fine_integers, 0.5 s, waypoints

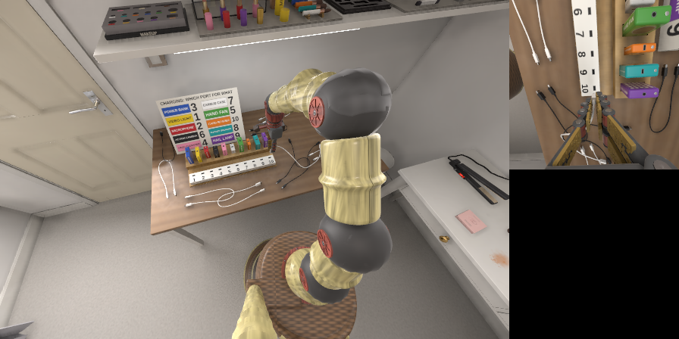R 591 103 122, 0 -5 -100, 97 26 -1, 7. Base. Camera 45 194 828, 51 0 -86, 1 -100 0
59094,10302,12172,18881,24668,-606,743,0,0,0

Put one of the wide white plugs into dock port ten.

59124,10182,11687,18811,24552,-629,0,-2,4,3
